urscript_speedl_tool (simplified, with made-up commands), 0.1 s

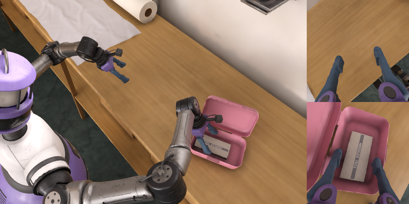R 237 928 495, 52 82 -23, -41 0 -91, 82. L -132 834 793, 60 79 13, 21 0 -98, 82. Camera 970, 0 80 60, 100 0 0

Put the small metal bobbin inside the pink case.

right: speedl(in_tool([-0.002, 0.052, -0.175, 0.25, 0.00, -0.36]), a=5)
right: rq_move(45)
left: speedl(in_tool([0.000, 0.000, 0.000, 0.00, 0.00, 0.00]), a=5)
left: rq_move(45)
